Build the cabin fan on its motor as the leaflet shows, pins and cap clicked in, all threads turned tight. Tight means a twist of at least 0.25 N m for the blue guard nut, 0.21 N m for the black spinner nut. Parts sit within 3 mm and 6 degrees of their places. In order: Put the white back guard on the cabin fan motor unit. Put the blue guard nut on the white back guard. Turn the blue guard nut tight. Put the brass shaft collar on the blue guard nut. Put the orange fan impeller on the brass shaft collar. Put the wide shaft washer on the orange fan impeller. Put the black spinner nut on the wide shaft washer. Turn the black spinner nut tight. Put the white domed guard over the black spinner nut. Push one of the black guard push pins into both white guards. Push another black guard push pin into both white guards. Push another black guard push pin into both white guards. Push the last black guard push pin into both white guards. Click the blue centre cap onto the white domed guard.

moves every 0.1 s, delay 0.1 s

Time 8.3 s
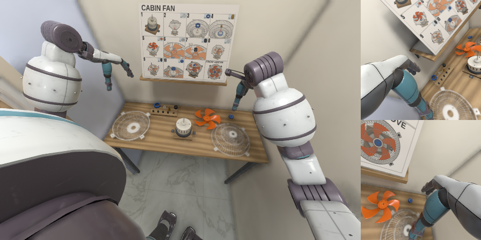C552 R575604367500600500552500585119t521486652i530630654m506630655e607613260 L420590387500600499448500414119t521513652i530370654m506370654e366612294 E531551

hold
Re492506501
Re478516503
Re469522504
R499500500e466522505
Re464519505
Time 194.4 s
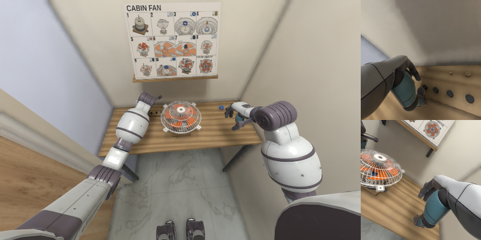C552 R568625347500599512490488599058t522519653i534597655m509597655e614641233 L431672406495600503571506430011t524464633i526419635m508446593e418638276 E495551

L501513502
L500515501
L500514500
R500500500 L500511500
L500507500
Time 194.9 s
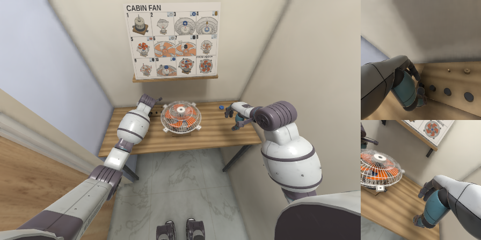C552 R568625347500599512490488599058t522519653i534597655m509597655e614641233 L431679407496600502571504429011t524464633i526419635m508446593e420638276 E495551

L500504500
hold
hold
hold
hold
Lt501501501
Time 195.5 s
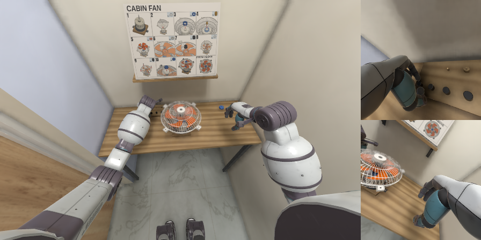C552 R568625347500599512490488599058t522519653i534597655m509597655e614641233 L431679407497600503571504429011t524464633i526419635m508446593e420638276 E495551

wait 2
L500501500t500498501i500503501
L500500500t500496501i500504501
Li500505500
L500500500t500497500i501505500
Lt500498500i501505500
Lt500498500i501505500
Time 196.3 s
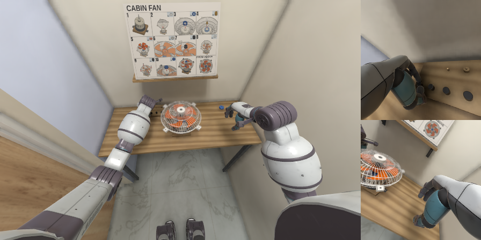C552 R568625347500599512490488599058t522519653i534597655m509597655e614641233 L431679407496600503571504429003t524460633i527426636m508446593e420638276 E495551

Lt500497500i500505500
Lt500499499i500502499
Lt501494496i501506496m500500497
Lt501490495i502510494m500501496
L500497500t501489495i502510494
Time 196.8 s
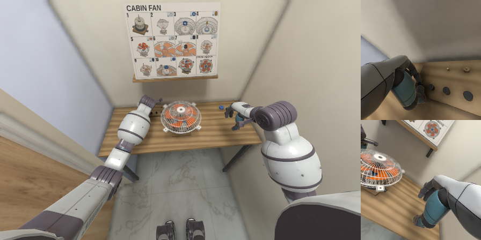C552 R568625347500599512490488599058t522519653i534597655m509597655e614641233 L431679407496600502571504429001t524458632i527429635m508446591e420638276 E495551

L500494500t501488496i502511495m500500496
L500491500m500500496
L500491500m500500496
L500489500t502489495i502512494m500500496
L500489500
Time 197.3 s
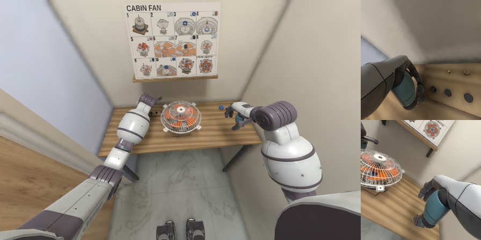C552 R568625347500599512490488599058t522519653i534597655m509597655e614641233 L431674407496600503571504430000t524457633i527428635m508447585e419638276 E495551

L500493500m500500496
hold
Lm500499497
hold
L500499499
L504494492m500499498
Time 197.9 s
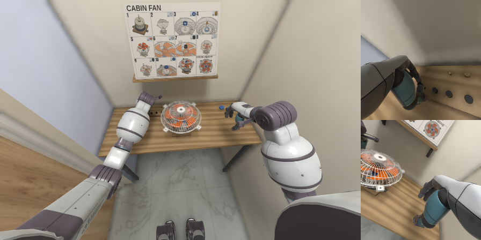C552 R568625347500599512490488599058t522519653i534597655m509597655e614641233 L431673407496600503571504429000t524458633i527429635m508445580e419638276 E495551

L509489483e495505490
L515483473
L518479466500499500500
L521475461
L522475459499499500500
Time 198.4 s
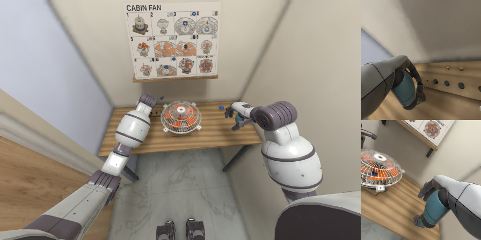C552 R568624347500599512490488599058t522519653i534597655m509597655e614641233 L438664394496600504571505430001t524458633i527429635m508445578e419642268 E495551

L522474459e502508486
L522474460498499500500e503506488
L522474460498498500500e506506490
L524475460e509506491
L526477460499498500500e511506493
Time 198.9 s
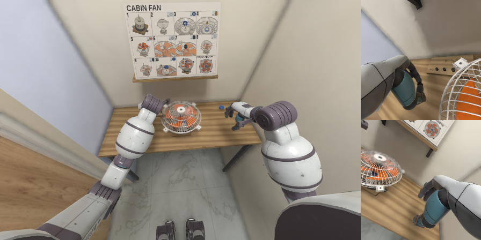C552 R568624347500599512490488599058t522519653i534597655m509597655e614641233 L450650372497600504573505431001t524458633i527429635m508445578e421647260 E495551

L528476462e518506494
L530481466e545513486
L530486470498498501500e569517478
L533491473e573513476
L537494476499498501500e563507479
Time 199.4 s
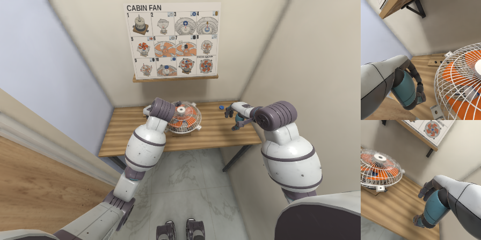C552 R568625347500599512490488599058t522519653i534597655m509597655e614641233 L465639353497600503574504433001t524458633i527429635m508445578e446653250 E495551

L532500482499498501500e543503484
L521507489499498501500e519502490
L510507496e504501496
L503505499
hold
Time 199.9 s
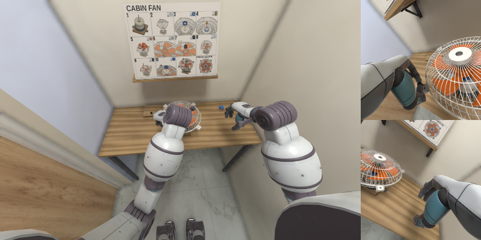C552 R568625347500599512490488599058t522519653i534597655m509597655e614641233 L477640346496600502576505435001t524458633i527429635m508445578e457654245 E495551

hold
hold
hold
hold
hold
L501503499e496501499
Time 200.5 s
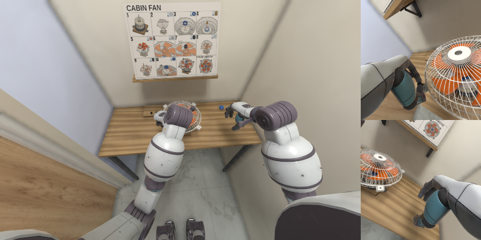C552 R568624347500599512490488599058t522519653i534597655m509597655e614641233 L477640346496600502576505435001t524458633i527429635m508445578e457654245 E495551

L502506498501499500500e492501498
L501507499e491501498
L500506500e492501499
L499506500
L500507500
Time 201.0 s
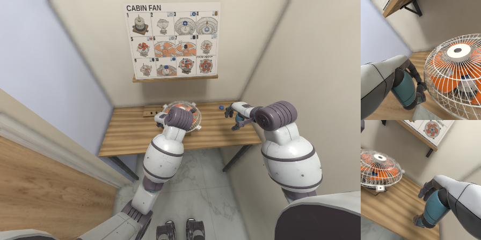C552 R568624347500599512490488599058t522519653i534597655m509597655e614641233 L477643346496600503577505436001t524457632i527428635m508445578e453655245 E495551

hold
hold
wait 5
L500502500t501495498i501506497
L500501500t500499500i500501500
L500500500t500501500i500499500
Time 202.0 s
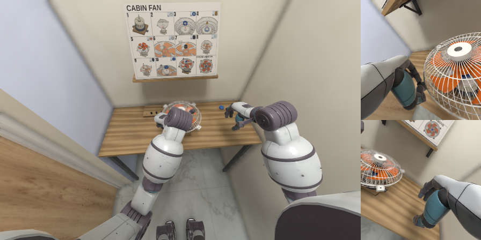C552 R568624347500599512490488599058t522519653i534597655m509597655e614641233 L477644346496600503577505436001t524458632i527428635m508445578e453655244 E495551

L500499500
L501492499t500501500i500499500e509499500
L503485497t500501500i500499500e520498499
L507489493t500503500i499497500e520499495
L510499490t500502500i499496500m500501505e512501491
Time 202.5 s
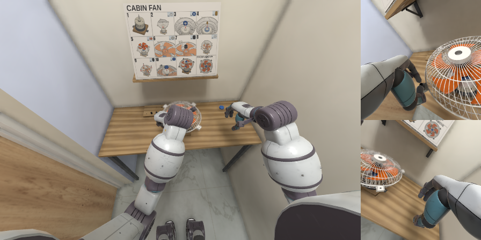C552 R568624347500599513490488599058t522519653i534597655m509597655e614641233 L479640344496600503577505436005t524460633i527426635m508445578e459654243 E495551

L507506493m500501507e501502493
L502510498m500500507e492502497
L499513500i500499500m500500508e488502498
L499515500m500500507e487502497
L500513500i499498503m500500503e492501497
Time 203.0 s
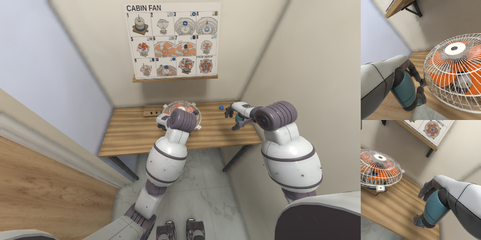C552 R568625347500599512490488599058t522519653i534597655m509597655e614641233 L480643343496600504577506436006t524462633i527424632m508446589e456655242 E495551

L501508500i499497504m500500502
L501502500i499496505e505500499
L501495500i499496506e514500500
L500490500i499496505e518499500
L500488500i499497503e517497501
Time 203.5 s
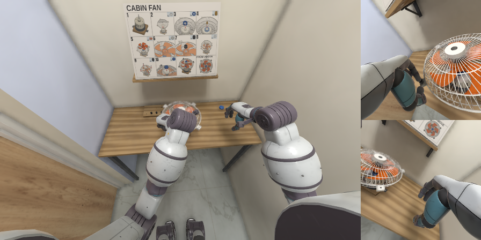C552 R568624346500599512490488599058t522519653i534597655m509597655e614641233 L480640342496600503577505436008t524462633i526420638m508446591e460655241 E495551

L500491500i500501499e511497501
Li500502498m500500501
hold
Li500501499m500500501
Li500501499m500500501
L500500500
hold
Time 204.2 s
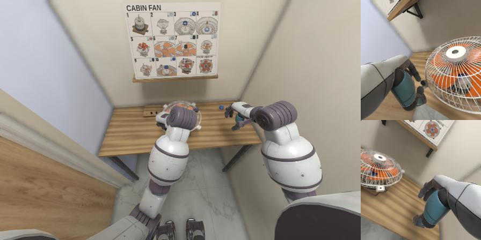C552 R568624347500599513490488599058t522519653i534597655m509597655e614641233 L480638343496600503577505436007t524461633i526422635m508446593e463654242 E495551

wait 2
L491497507500503500500t501503501i500497500e486500508
L482495514500507499500e468499517
L471495524500511499500e457497521
L465499531499514499500t500501500e451495521
L464504537499515498500e454494518
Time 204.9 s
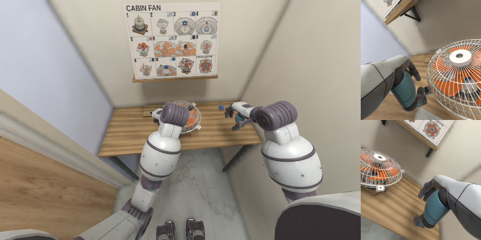C552 R568624347500599513490487599058t522519653i534597655m509597655e614641233 L470637352497600503566504425011t525464633i526419636m508446593e446653251 E495551

L465510540500515498500e461494512
L468515541501515499500e455492510
L472519542502515499500e441486513
L475523543502515499500e448485512
L477526543501514499500e466488510
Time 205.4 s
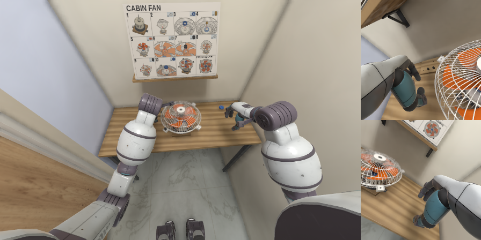C552 R568624347500599513490487599058t522519653i534597655m509597655e614641233 L454646375498600503543503410011t524464633i526419636m508446593e420647259 E495551

L481527543501514499500
L483527544502514499500
L483527545502514499500
L483528544502513500500
L484527540502512500500
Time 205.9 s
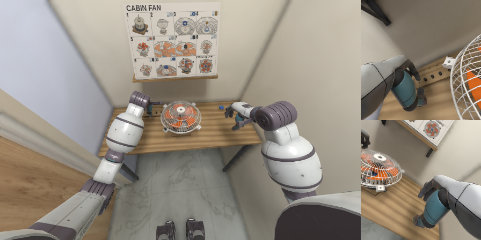C552 R568624347500599513490488599058t522519653i534597655m509597655e614641233 L444661398499600503519503402011t524464633i526419636m508446593e412640268 E495551

L487526535502511499500
L492524521502506499500
L497522507
L500514500
hold
